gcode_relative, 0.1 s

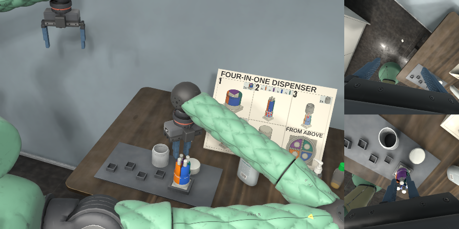R 464 -464 883, 0 0 -100, 39 -92 0, 26. L 794 -74 1094, 0 0 -100, 0 -100 0, 110. Camera -445 -336 1661, 82 -8 -57, -6 -100 5

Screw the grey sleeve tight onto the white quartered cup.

T1 G91 G1 X1.3 Y0.6 Z18.4 A0.1 B0.1 C0.0 S25.6
